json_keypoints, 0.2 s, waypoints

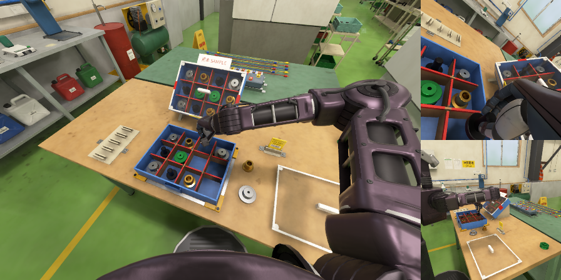R 473 22 109, 9 6 -99, 81 58 11, 11, tips 12 28 104, 20 50 105, 4 54 105, -9 36 47, -18 35 43. Base. Head 0 52. Camera 126 -2 527, 62 0 -79, 0 -100 0
{"arm": {"points": [462.5, 14.3, 228.2, 460.6, 12.7, 107.2, 486.0, 30.9, 110.7], "thumb": [12.5, 27.9, 104.3], "index": [19.7, 49.9, 104.7], "middle": [4.4, 54.1, 105.0], "ring": [-8.8, 35.7, 47.3], "little": [-18.3, 35.0, 42.9]}, "base": [0.0, 0.0, 0.000], "head": [0.000, 0.907]}

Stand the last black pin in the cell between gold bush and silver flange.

{"arm": {"points": [460.5, 15.4, 198.9, 462.8, 17.0, 78.5, 479.4, 28.8, 80.7], "thumb": [12.9, 41.9, 99.3], "index": [18.7, 43.8, 102.9], "middle": [4.5, 45.3, 101.2], "ring": [-9.0, 36.0, 47.2], "little": [-17.8, 34.2, 43.6]}, "base": [0.1, 0.0, 0.000], "head": [0.000, 0.905]}
